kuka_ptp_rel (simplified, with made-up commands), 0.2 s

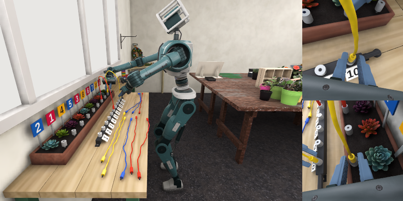R joints 70 26 -84 54 126 -60 -81, 585 -70 96, 1 75 -67, 100 0 0, 22. L joints 64 25 -99 107 17 -58 74, 466 -26 62, 61 -37 -70, -51 -86 1, 22. Torso joints 430. Base. Camera 235 1273 466, -2 -94 -33, -100 2 1

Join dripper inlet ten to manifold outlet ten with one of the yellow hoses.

R: PTP_REL {A1 0.05, A2 0.12, A3 0.02, A4 0.21, A5 -0.06, A6 0.03, A7 0.12}
R: GRIP(26.5)
L: PTP_REL {A1 0.20, A2 0.08, A3 -0.01, A4 0.30, A5 0.29, A6 -0.27, A7 -0.10}
L: GRIP(26.5)
